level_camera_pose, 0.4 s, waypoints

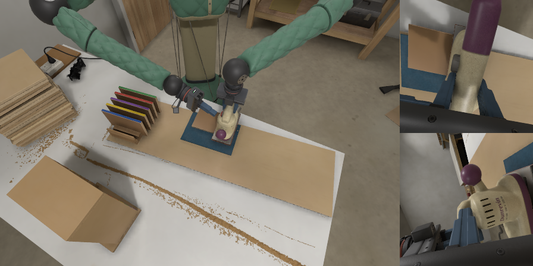R 36 697 490, 81 22 -55, -18 98 12, 0. L 106 708 519, 1 100 0, 93 -1 -36, 34. Base. Camera 1669, -3 87 49, 100 3 0
R509674373581522445482598512000 L527677380501600500593499464034 B500500500

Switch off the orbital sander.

L527679380500600501593500463024
